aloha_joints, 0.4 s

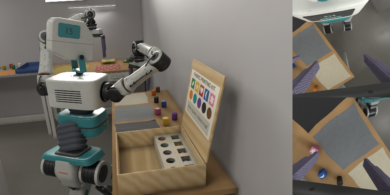R joints 6 123 29 124 -43 89 -114, 294 -280 188, 9 8 -99, 37 92 10, 128. L joints 164 5 -117 66 -17 110 -124, 304 26 380, 0 0 -100, 0 100 0, 128. Torso joints 198. Base. Camera -1138 -852 642, 89 33 -33, 33 -94 -5
[2.865, 0.088, -2.045, 1.155, -0.302, 1.916, -2.170, 1.00, 0.103, 2.148, 0.506, 2.169, -0.755, 1.559, -1.995, 1.00, 0.198, 0.000, 0.000, 0.000]

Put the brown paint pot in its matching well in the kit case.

[2.865, 0.085, -2.045, 1.148, -0.302, 1.922, -2.171, 1.00, 0.329, 2.023, 0.273, 2.131, -0.818, 1.562, -1.689, 1.00, 0.196, 0.000, 0.000, 0.000]
